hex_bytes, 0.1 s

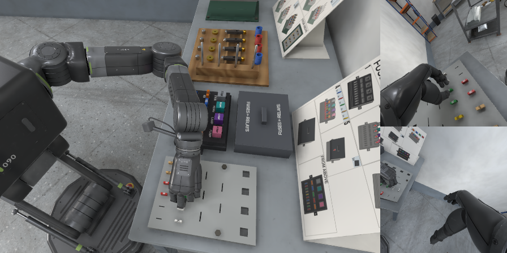R -283 333 26, 0 100 0, 90 0 -43, 96, tips 15 -12 123, 21 106 124, 4 106 125, -13 107 122, -28 104 102. L -61 619 230, 0 100 -7, 17 7 98, 13, tips 15 -33 124, 24 -61 126, 6 -61 125, -10 -40 66, -22 -39 59. Base. Camera 655, -5 81 59, 100 6 0

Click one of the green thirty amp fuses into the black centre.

8008008008008008000008008008008008008008008008008008008008008008007FF81A7FF800800800DFE800800800800800800800800800800800800800800800800800800
